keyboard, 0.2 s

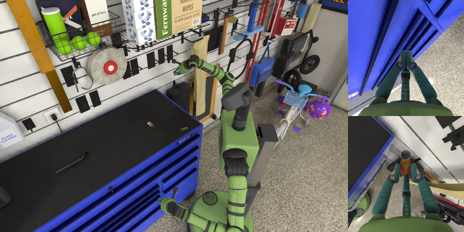R 6 913 1449, -49 71 50, -21 -65 73, 26. L -106 1277 633, -48 65 59, 88 38 30, 2. Camera 1376, -1 68 73, 100 2 0

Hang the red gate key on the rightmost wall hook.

R> d17 r12 w26 k6 e11 j7 x4 L> z4
